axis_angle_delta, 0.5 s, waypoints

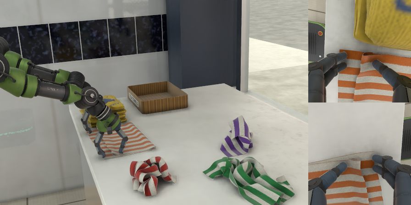R 573 -123 20, 2 0 -100, -100 7 -2, 50, tips 0 -34 145, 12 33 146, -12 33 146. L 562 154 20, 1 7 -100, 100 10 2, 50, tips 0 34 145, 12 -33 146, -12 -33 147. Base. Camera 340 -1486 644, 28 91 -30, 95 -30 -5

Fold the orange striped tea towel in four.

right position: 0.8 0.0 0.0; rotation: -0.03 0.16 -0.99 0.5; gripper: 5.1; thumb: 0.0 0.0 0.0; index: 0.0 0.1 0.0; middle: 0.0 0.0 0.0
left position: 0.8 0.0 -0.1; rotation: -1.00 -0.05 -0.01 0.5; gripper: 5.1; thumb: 0.0 0.1 0.0; index: 0.0 0.0 0.0; middle: 0.0 0.0 -0.1
base: 0.0 0.0 0.0
